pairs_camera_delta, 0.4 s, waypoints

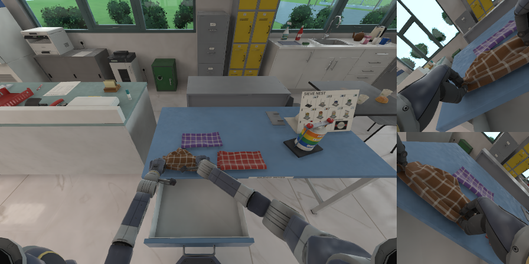R 4 214 843, -4 67 74, -8 -74 66, 0, tips 18 49 120, 25 60 126, 4 56 124, -13 53 122, -28 55 109. L -200 206 840, 0 36 93, 0 93 -36, 0, tips 20 -50 119, 18 -62 126, 5 -57 125, -12 -53 122, -27 -55 109. Base. Head 0 44. Camera 1562, 0 -72 -70

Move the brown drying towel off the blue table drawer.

R: position x=+0 y=-2 z=+0 thumb thumb_x=+2 thumb_y=+24 thumb_z=-15 index index_x=-5 index_y=-23 index_z=-10 middle middle_x=+1 middle_y=-9 middle_z=-4 ring ring_x=+0 ring_y=-1 ring_z=+0 little little_x=+0 little_y=+0 little_z=+0 | L: position x=+0 y=-1 z=-1 rotation rx=-0.3 ry=+0.0 rz=+0.0 thumb thumb_x=-1 thumb_y=-22 thumb_z=-13 index index_x=+2 index_y=+25 index_z=-10 middle middle_x=+0 middle_y=+9 middle_z=-4 ring ring_x=+0 ring_y=+0 ring_z=+0 little little_x=+0 little_y=+0 little_z=+0 | base forward=+0 left=+0 turn_left=+0.0
